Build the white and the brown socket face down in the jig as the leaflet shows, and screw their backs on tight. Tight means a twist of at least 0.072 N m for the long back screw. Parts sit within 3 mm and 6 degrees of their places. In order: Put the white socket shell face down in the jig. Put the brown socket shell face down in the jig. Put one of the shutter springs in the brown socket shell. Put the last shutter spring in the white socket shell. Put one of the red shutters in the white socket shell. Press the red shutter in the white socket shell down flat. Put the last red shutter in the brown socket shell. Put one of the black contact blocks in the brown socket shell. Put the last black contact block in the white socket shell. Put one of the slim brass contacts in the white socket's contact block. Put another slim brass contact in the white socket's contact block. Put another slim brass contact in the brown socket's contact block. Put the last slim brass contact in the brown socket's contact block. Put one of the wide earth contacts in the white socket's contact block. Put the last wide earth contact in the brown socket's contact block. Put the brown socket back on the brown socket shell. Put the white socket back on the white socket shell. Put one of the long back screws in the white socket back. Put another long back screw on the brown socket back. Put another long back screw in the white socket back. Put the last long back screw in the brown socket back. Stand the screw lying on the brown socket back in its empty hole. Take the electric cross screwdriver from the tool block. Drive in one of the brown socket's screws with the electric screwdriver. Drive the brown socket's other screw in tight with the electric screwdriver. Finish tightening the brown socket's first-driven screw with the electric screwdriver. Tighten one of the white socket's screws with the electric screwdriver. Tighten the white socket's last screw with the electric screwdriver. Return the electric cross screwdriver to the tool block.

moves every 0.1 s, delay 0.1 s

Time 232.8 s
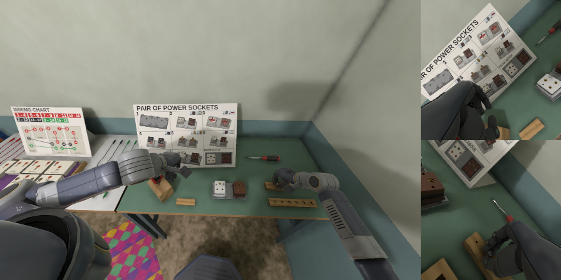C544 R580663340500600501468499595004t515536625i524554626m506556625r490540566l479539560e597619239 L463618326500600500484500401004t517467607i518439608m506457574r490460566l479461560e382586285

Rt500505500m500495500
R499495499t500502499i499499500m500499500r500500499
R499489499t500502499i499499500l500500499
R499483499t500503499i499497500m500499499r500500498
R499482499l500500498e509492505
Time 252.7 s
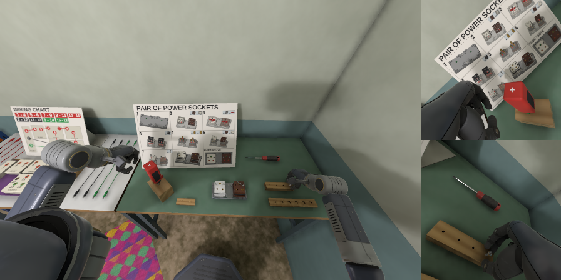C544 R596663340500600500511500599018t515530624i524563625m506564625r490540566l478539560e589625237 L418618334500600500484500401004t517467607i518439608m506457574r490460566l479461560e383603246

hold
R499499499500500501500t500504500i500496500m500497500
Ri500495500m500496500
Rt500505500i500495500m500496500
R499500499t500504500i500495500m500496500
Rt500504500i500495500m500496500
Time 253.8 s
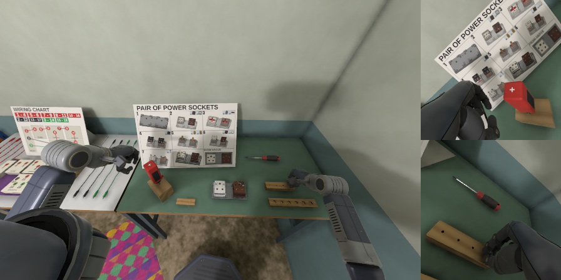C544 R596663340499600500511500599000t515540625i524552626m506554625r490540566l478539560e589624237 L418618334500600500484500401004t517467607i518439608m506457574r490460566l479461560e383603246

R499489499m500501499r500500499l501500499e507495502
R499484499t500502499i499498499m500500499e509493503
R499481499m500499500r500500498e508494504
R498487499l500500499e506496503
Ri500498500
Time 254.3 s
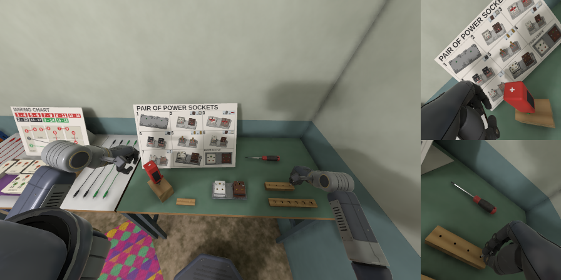C544 R596656340499600500511500599000t515540624i523550625m506553625r490540564l479539559e592623237 L418618334500600500484500401004t517467607i518439608m506457574r490460566l479461560e383603246

hold
R500499499
R497498499
R485495498500500499500
R471490497
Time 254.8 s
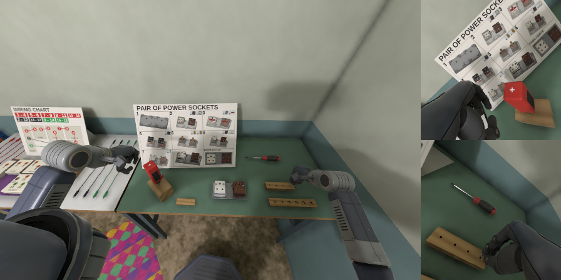C544 R595656340499600500511500599000t514540624i524550626m506553625r490540564l479539558e592622238 L418618334500600500484500401004t517467607i518439608m506457574r490460566l479461560e383603246

R458486496500500498500
R449484495
R446484495500500498500e493503513
R446485495499500497500e496501518
R447487495e495500522
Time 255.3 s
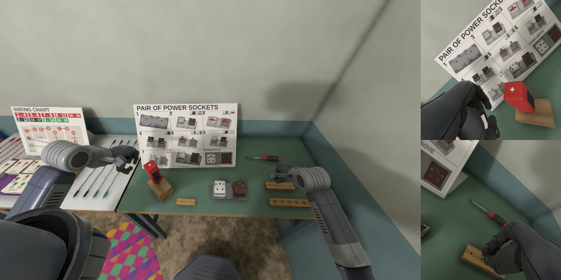C544 R571648338503600500511500599000t514540624i524550626m506553625r490540564l479539558e587626240 L418618334500600500484500401004t517467607i518439608m506457574r490460566l479461560e383603246

R446488495500501499500e494500525
R446489495500501498500
R446491496
R450497496499500498500
R456506496
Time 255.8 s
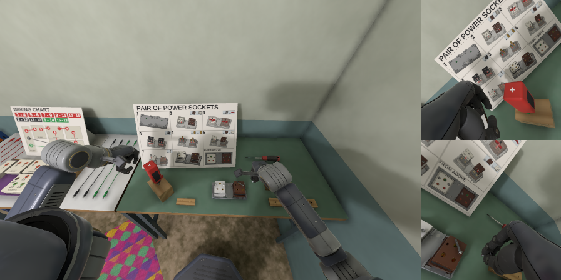C544 R542642335506600499513500599000t514540624i524550626m506553625r490540564l479539558e583626254 L418618334500600500484500401004t517467607i518439608m506457574r490460566l479461560e383603246

R472517497e491501507
R488523498
R497516498
R498506498
hold
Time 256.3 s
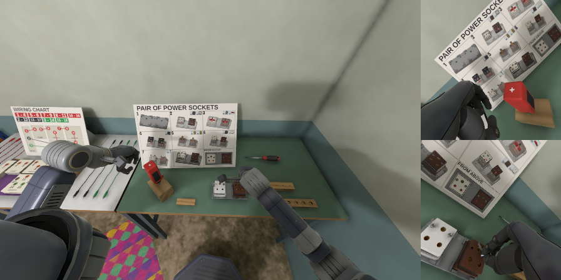C544 R532650334507600498513501599000t514540624i524550626m506553625r490540564l479539558e578627257 L418618334500600500484500401004t517467607i518439608m506457574r490460566l479461560e383603245

hold
R504501502
R508502504
R506502503
R502502501
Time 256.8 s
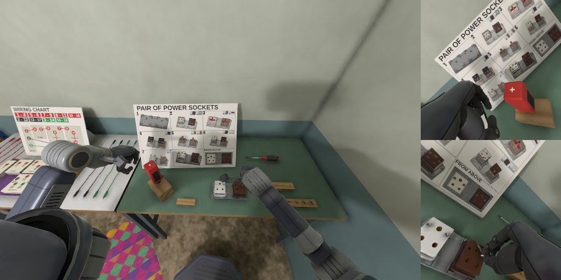C544 R535651336507600498512501599000t514540624i524550626m506553625r490540564l479539558e579627257 L418618334500600500484500401004t517467607i518439608m506457574r490460566l479461560e383603245

R500503500
R500503500
hold
R499501499i499500500
Ri500499500
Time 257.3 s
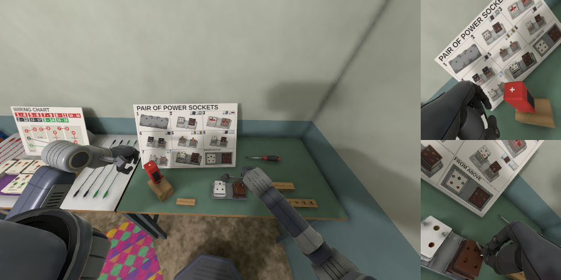C544 R535652336507600498513501599000t515541624i524549625m506553625r490540564l479539558e579627256 L418618334500600500484500401004t517467607i518439608m506457574r490460566l479461560e383603245

R499501499i500501500
hold
hold
Rr500501500
Ri500499500
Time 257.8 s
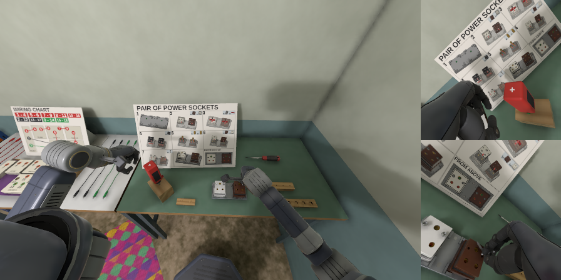C544 R535653336507600498512501599000t514541624i524551626m506553625r490540564l479539558e579627256 L418618334500600500484500401004t517467607i518439608m506457574r490460566l479461560e383603245

hold
hold
hold
hold
hold
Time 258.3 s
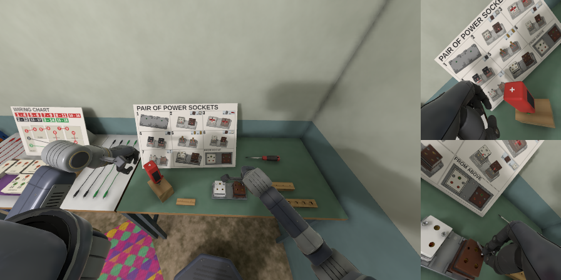C544 R535653336507600498512501599000t514541624i524550626m506553625r490541564l479539558e579627256 L418618334500600500484500401004t517467607i518439608m506457574r490460566l479461560e383603245

hold
hold
hold
hold
hold
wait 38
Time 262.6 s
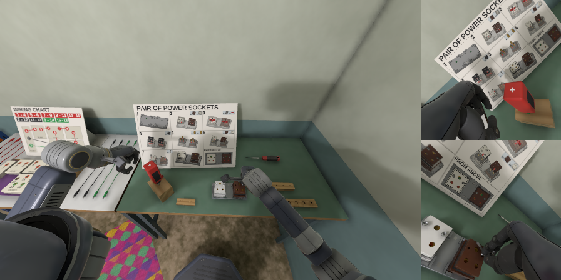C544 R535653336507600498512501599000t514541624i524550626m506553625r490541564l479539558e579627256 L418618334500600500484500401004t517467607i518439608m506457574r490460566l479461560e383603245

hold
hold
hold
hold
hold
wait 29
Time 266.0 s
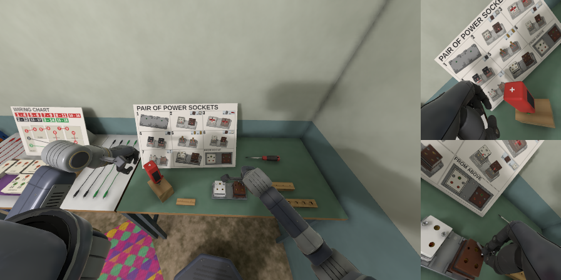C544 R535653336507600498512501599000t514541624i524550626m506553625r490541564l479539558e579627256 L418618334500600500484500401004t517467607i518439608m506457574r490460566l479461560e383603245

hold
hold
hold
hold
hold
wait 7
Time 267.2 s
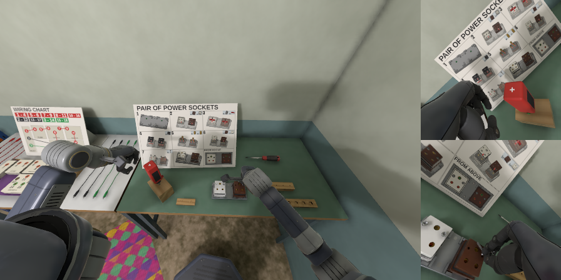C544 R535653336507600498512501599000t514541624i524550626m506553625r490541564l479539558e579627256 L418618334500600500484500401004t517467607i518439608m506457574r490460566l479461560e383603245

hold
hold
hold
hold
hold
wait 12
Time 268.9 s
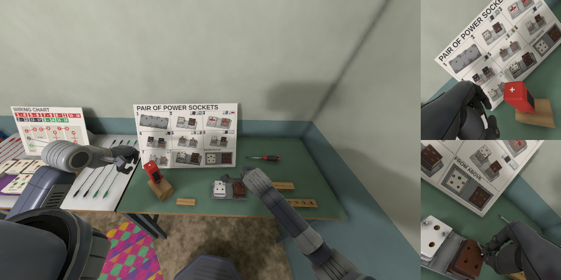C544 R535653336507600498512501599000t514541624i524550626m506553625r490541564l479539558e579627256 L418618334500600500484500401004t517467607i518439608m506457574r490460566l479461560e383603245

hold
hold
hold
hold
hold
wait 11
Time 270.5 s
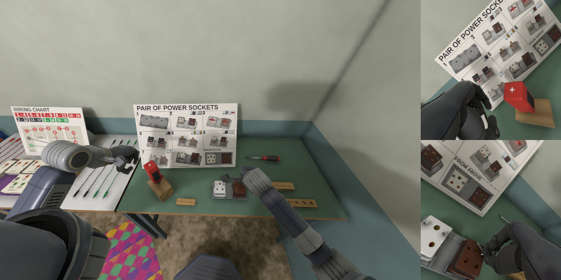C544 R535653336507600498512501599000t514541624i524550626m506553625r490541564l479539558e579627256 L418618334500600500484500401004t517467607i518439608m506457574r490460566l479461560e383603245

hold
hold
hold
hold
hold
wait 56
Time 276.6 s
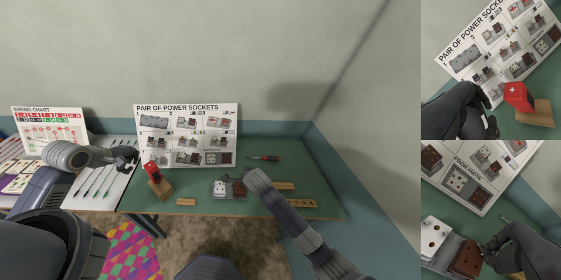C544 R535653336507600498512501599000t514541624i524550626m506553625r490541564l479539558e579627256 L418618334500600500484500401004t517467607i518439608m506457574r490460566l479461560e383603245

hold
hold
hold
hold
hold
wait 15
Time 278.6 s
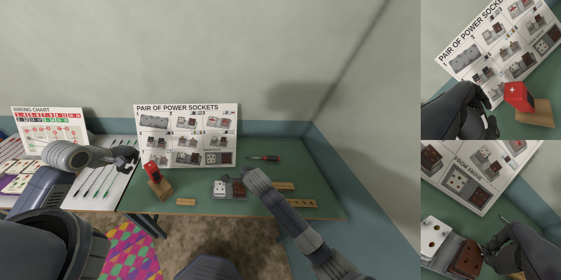C544 R535653336507600498512501599000t514541624i524550626m506553625r490541564l479539558e579627256 L418618334500600500484500401004t517467607i518439608m506457574r490460566l479461560e383603245

hold
hold
hold
hold
hold
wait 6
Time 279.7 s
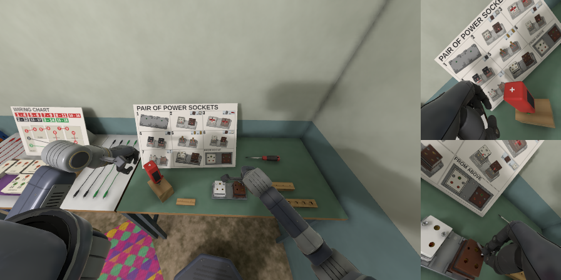C544 R535653336507600498512501599000t514541624i524550626m506553625r490541564l479539558e579627256 L418618334500600500484500401004t517467607i518439608m506457574r490460566l479461560e383603245

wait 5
R499497499
R498494499
R494495498
R490497497
R489498497
R488499497
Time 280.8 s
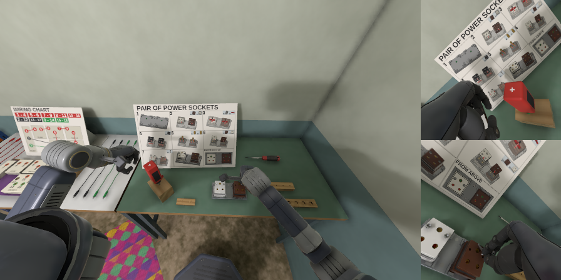C544 R533651336507600498512501599000t514541624i524550626m506553625r490541564l479539558e578627257 L418618334500600500484500401004t517467607i518439608m506457574r490460566l479461560e383603245

R489500497
R490501497
R493501497
hold
R499500499
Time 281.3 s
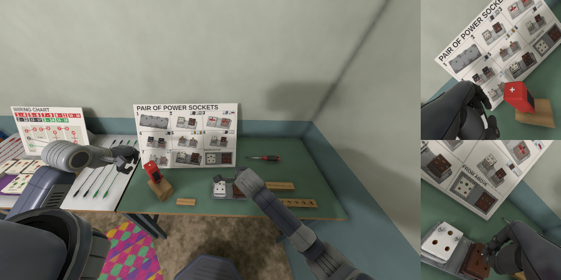C544 R528651335507600498513501599000t514541624i524550626m506553625r490541564l479539558e576627259 L418618334500600500484500401004t517467607i518439608m506457574r490460566l479461560e383603245

hold
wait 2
R498500500500500497500
R497500500499500495500
R496499500499500495500
R496499500499500496500
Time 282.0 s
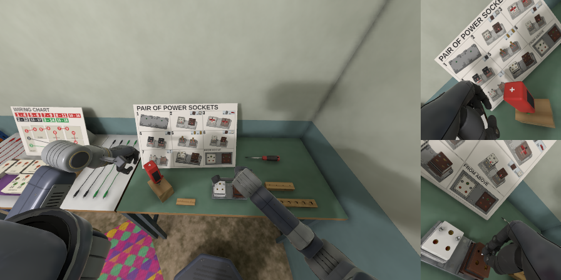C544 R528651335511599498512501599000t514541624i524550626m506553625r490541564l479539558e576626261 L418618334500600500484500401004t517467607i518439608m506457574r490460566l479461560e383603245

R496500500499500496500
R497500500499500497500
hold
hold
R499500499
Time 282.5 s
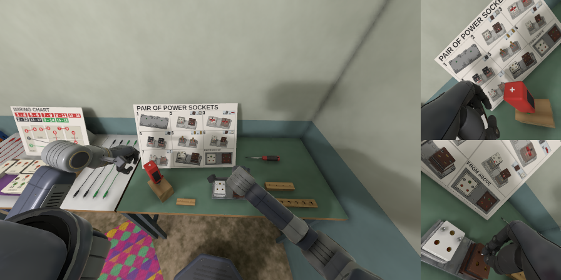C544 R527651335516599496513502599000t514541624i524550626m506553625r490541564l479539558e575625266 L418618334500600500484500401004t517467607i518439608m506457574r490460566l479461560e383603245

Re503497504
hold
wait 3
R499500499
R499501499
hold
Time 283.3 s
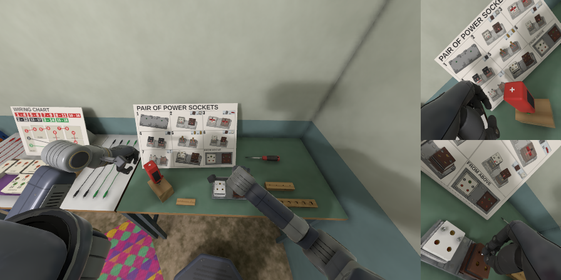C544 R527651335516599496512502599000t514541624i524550626m506553625r490541564l479539558e576624266 L418618334500600500484500401004t517467607i518439608m506457574r490460566l479461560e383603245

hold
hold
R496500500
R493500501
R495501501
R498502501
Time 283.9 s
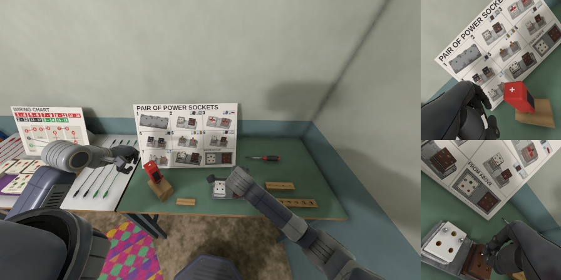C544 R526652336516599496513502599000t514541624i524550626m506553625r490541564l479539558e575624267 L418618334500600500484500401004t517467607i518439608m506457574r490460566l479461560e383603245

R501502500
R501502500
R500502499
R499503499
hold
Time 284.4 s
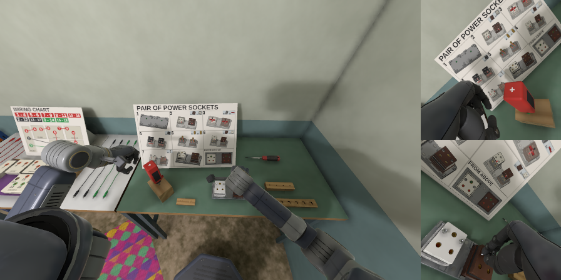C544 R526653336516599496513502599000t514541624i524550626m506553625r490541564l479539558e575624267 L418618334500600500484500401004t517467607i518439608m506457574r490460566l479461560e383603245

hold
hold
hold
R499501499
R499504499
R499505499
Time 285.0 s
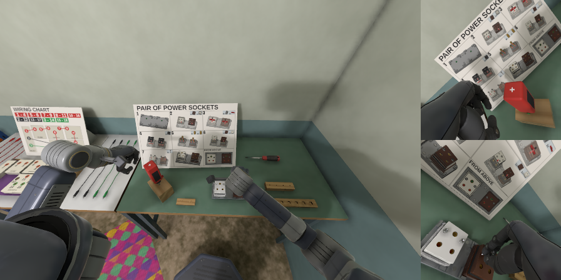C544 R526654336516599496512502599000t514541624i524550626m506553625r490541564l479539558e575625266 L418618334500600500484500401004t517467607i518439608m506457574r490460566l479461560e383603245

R499504499
R498503499
hold
R499500499
hold
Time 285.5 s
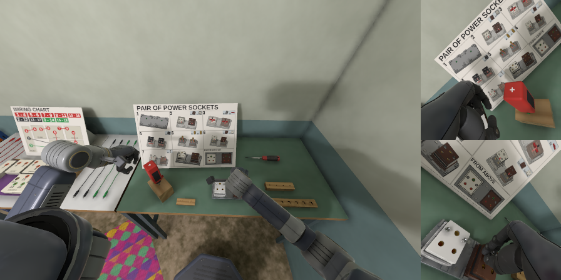C544 R526656336516599496513502599000t514541624i524550626m506553625r490541564l479539558e575625265 L418618334500600500484500401004t517467607i518439608m506457574r490460566l479461560e383603245

hold
Rt501501500i500501500
Rt500496502i501508502m500498498
Rt500479504i501524504m499489485
Rt500465502i497542502m499487468r500500501
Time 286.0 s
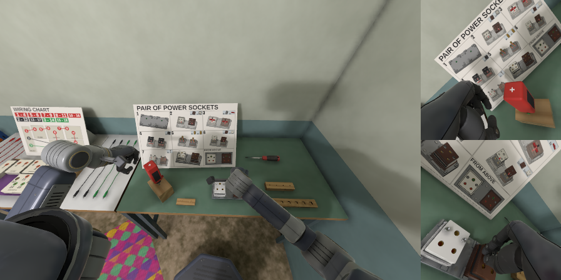C544 R526656336516599496512502599000t514538625i524553627m506551623r490541564l479539558e575625265 L418618334500600500484500401004t517467607i518439608m506457574r490460566l479461560e383603245

Rt501458498i492545497m500494458r500500502l500500501
Rt501469496i492532495m501502468l500500502
Rt500480496i494517495
hold
Rt500496499
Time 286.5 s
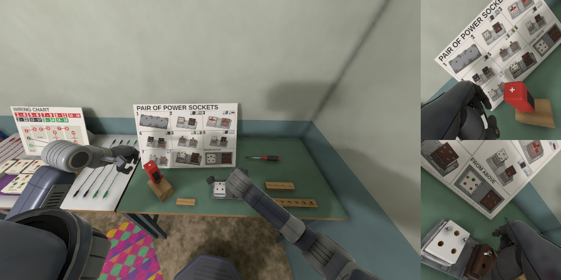C544 R526656336516599496513502599068t515490624i516603625m506543575r490541566l479539560e575625265 L418618334500600500484500401004t517467607i518439608m506457574r490460566l479461560e383603245

Rt501505501i500496501
R501502498500498503500t500511501i500490501
R503504497501496506500t500506501i500496501m500500499
R505504496501495507500t500503501i500499500m500500497r500500498l500500498
R505504496502495508500i500498499m500500499r500499500l501500500
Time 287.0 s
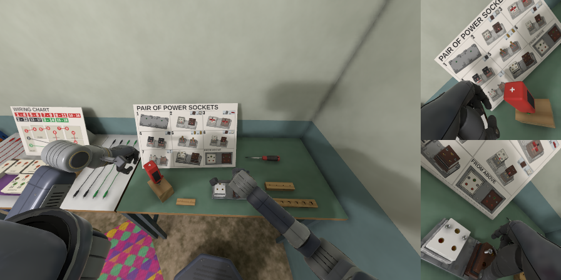C544 R527657335510599497509502600059t515496624i515597626m506543574r490541566l479539560e576626261 L418618334500600500484500401004t517467607i518439608m506457574r490460566l479461560e383603245

R504505497502496507500t500500499i500497499m500500501
R502506497501497506500t500500499i500498499l500500501
R501508498t500502499
R499510499t499500500i500498500
R499507499t500504501i500495501m500500498r500501499l500500498
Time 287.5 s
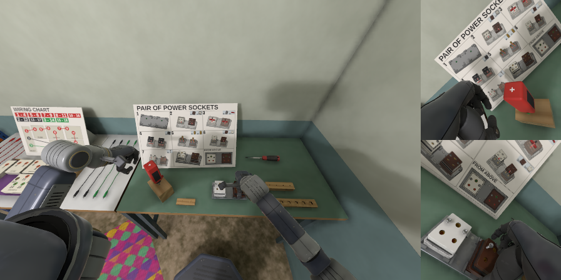C544 R528660335500600499503501600055t515498624i515593625m506543574r490540566l479539560e576629250 L418618334500600500484500401004t517467607i518439608m506457574r490460566l479461560e383603246

Rt500502500i500500501m501500500r500501500l501500500
R499500499i500502500m500500501
R499500499t500501499i500498497m500500501l500500501
Rt500505498i500490488
Rt500510492i500488484
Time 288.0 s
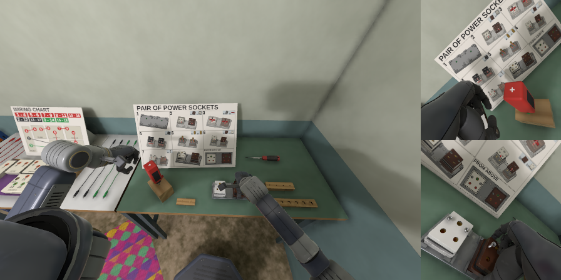C544 R528662335501600499503501600050t515501624i515589624m506543575r490541566l479539560e576630249 L418618334500600500484500401004t517467607i518439608m506457574r490460566l479461560e383603246

Rt500512484i500497492
Rt500508488i500499498
Rt500504502i500498503m500500498r500500499l500500499
Rt499495512i500495501m500500497r500500497l500500497
Rm500500497
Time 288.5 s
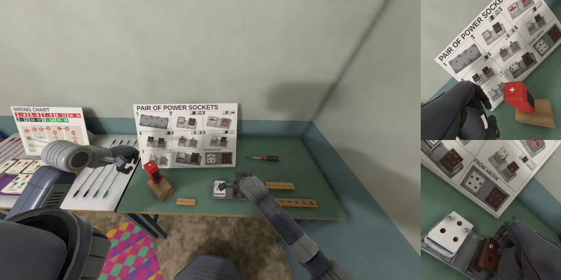C544 R528662335501600499503501600037t516511616i515582614m506543573r490541565l478539559e576630249 L418618334500600500484500401004t517467607i518439608m506457574r490460566l479461560e383603246

Rt500501500i501494494m500500497r499500497l501501497
Rt500505495i501496495m500500497
Rr500501498
Rl500500499
Rt500503499
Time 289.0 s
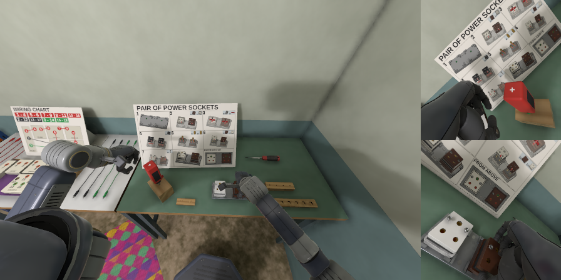C544 R528662335501600499503501600037t515509618i515579610m506544569r490541561l479540555e576630249 L418618334500600500484500401004t517467607i518439608m506457574r490460566l479461560e383603245

hold
Rt500502500i500498499
Rt500501500i500499500
Rt500500502i500501502
Rt500498504i500502504
Rt500496506i500503506
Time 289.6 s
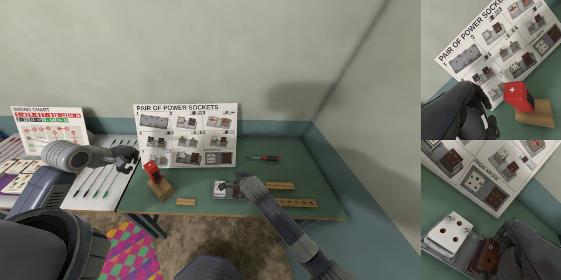C544 R528662335501600499503501600039t515508618i515581610m506543569r490541561l479540555e576630249 L418618334500600500484500401004t517467607i518439608m506457574r490460566l479461560e383603245

Rt499496505i500505508
Rt500496503i500507511m500500503r500500502l500500502
Rt502497501m500500504l500500503
Rt502498500i500504504m500500504
Rr500500502l500500502
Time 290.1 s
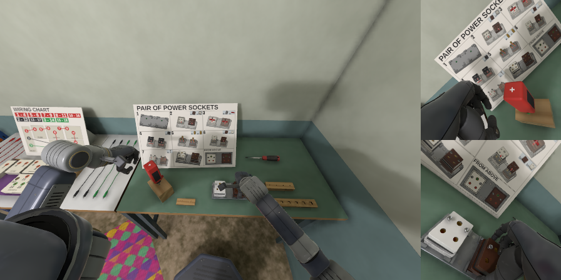C544 R528662335501600499503501600049t515502625i515590624m506543571r490541562l478540557e576630249 L418618334500600500484500401004t517467607i518439608m506457574r490460566l479461560e383603245

Rt499499500
Rt499500500m500500501r500500502
R499498499t499500500r500499501l501500501
R499489499r500499501
R500481500r500499501l500499501e508494511
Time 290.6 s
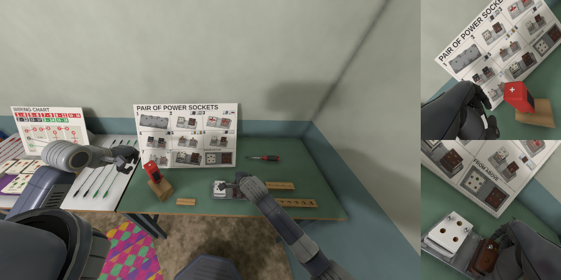C544 R528661335501600499503501600051t515501625i515592625m506543574r490541565l478540559e576630250 L418618334500600500484500401004t517467607i518439608m506457574r490460566l479461560e383603246

R505479502e510492513
R510480506e511492512
R515483509e511493510
R516487509e511493508
R510493505
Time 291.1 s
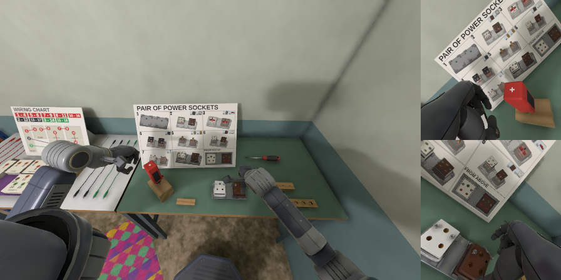C544 R533652337501600499503501600051t515501625i515592625m506543574r490540566l478539560e580627255 L418618334500600500484500401004t517467607i518439608m506457574r490460566l479461560e383603245

hold
hold
R498500499501501500500i500498500
R498500500501507500500t500504497i500491490
R499501501500514500500t501509491i501487483
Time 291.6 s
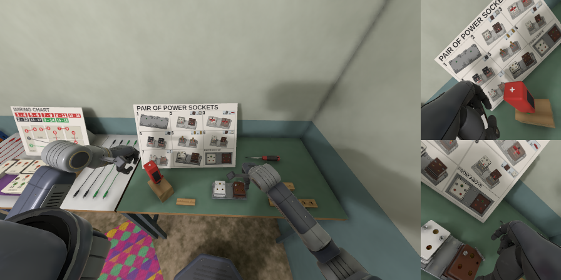C544 R535650339501600500503500600051t515501625i515591625m506543574r490540566l478539560e582626256 L418618334500600500484500401004t517467607i518439608m506457574r490460566l479461560e383603245

R499502501500517500500t501513483i501490484
R498502501500517500500t501510485i502491492
R498502501500516500500t500510491i501490498
R499503500501515500500t500510497i501488500
R499508500500509500500t501512499i501490500
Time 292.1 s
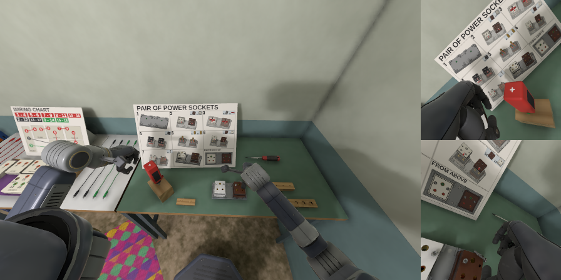C544 R535651340500600500532500595025t516517607i517572608m506543574r490540566l478539560e577627260 L418618334500600500484500401004t517467607i518439608m506457574r490460566l479461560e383603245

R499511500i500495500
R499508499500500499500t501505500i500497500
Ri500499500
Rt500496500i501496499m500500499r500500499l501500499
Rt500499500i500499500m500500501r499500500l501500500
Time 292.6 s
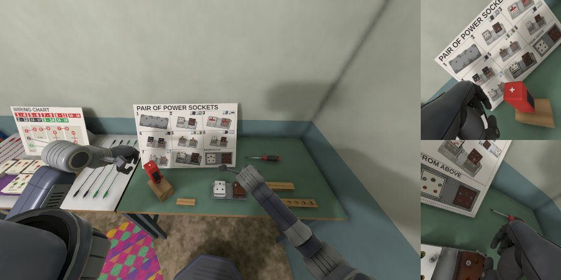C544 R535655340500600500539500592008t517530606i518563608m506543574r490540566l478539560e575628259 L418618334500600500484500401004t517467607i518439608m506457574r490460566l479461560e383603245

R499501500i500499500m500500501
R500507500t500503500i500501500r500500501e503500499
R501514500500499500500t500501499i500499499m500500499e502501495
R501515499t500502499i500498499m500500497r500501498l500501498e500502493
R499512499t500501500i500499500m500501500r500501500l500501500e499502495
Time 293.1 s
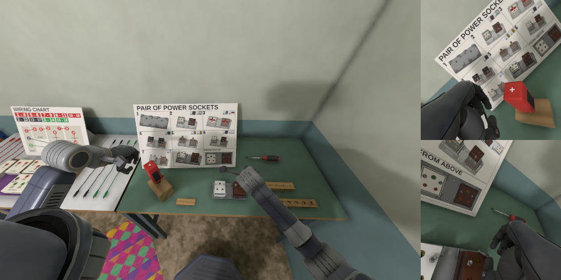C544 R535657340500600500539500592007t517530606i518561608m506543575r490540566l479539560e575628258 L418618334500600500484500401004t517467607i518439608m506457574r490460566l479461560e383603245

R499506499t500502500i500499500m500500499r500500499l500500499e500501498
R499502499t500501501i500502501m500500502r500499501l500499501
hold
Rr500500501
Rt500504500i500496500
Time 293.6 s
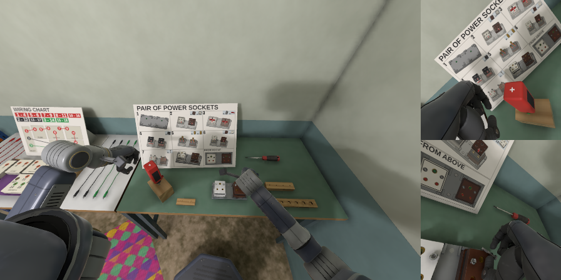C544 R536661341500600500539500592005t517532606i518562608m506543574r490540566l478539560e575629257 L418618334500600500484500401004t517467607i518439608m506457574r490460566l479461560e383603245

Rt500505500i500495500
Ri500495500
Ri501495500
Rt500501500i501495500
Rt500501500i501495499
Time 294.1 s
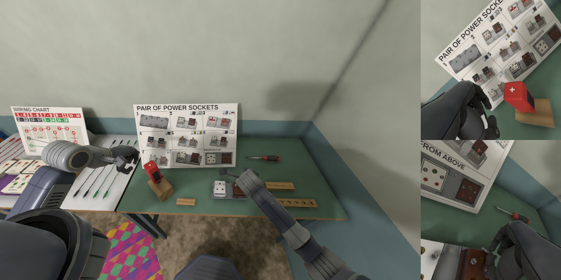C544 R536661341500600500539500592000t517537606i519555608m506543574r490540566l478539560e575629257 L418618334500600500484500401004t517467607i518439608m506457574r490460566l479461560e383603245

Rt500502500
Rt500504500i500498500
Rt500501499i500499499m500500499
Rt501502498i501496498m500500497r500500498l501501498
R499500499r500500497
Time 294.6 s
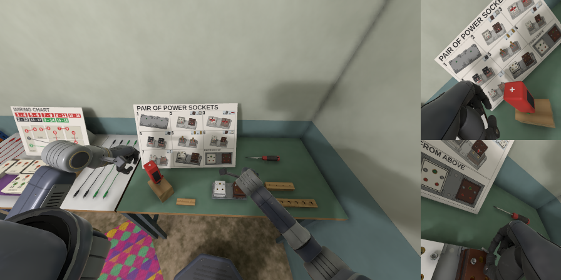C544 R536661341500600500539500592000t517538607i519553608m506543574r490540566l478539560e575629257 L418618334500600500484500401004t517467607i518439608m506457574r490460566l479461560e383603245

R499496499t500504498m500500497r500500497l501500497
R499492499t500504498i500496498m500500497r500500497l500500497
R499491499m500500497r500500497
R500490499m500500497r500500497l500500498
R500484500m500500497r500500497l500501498
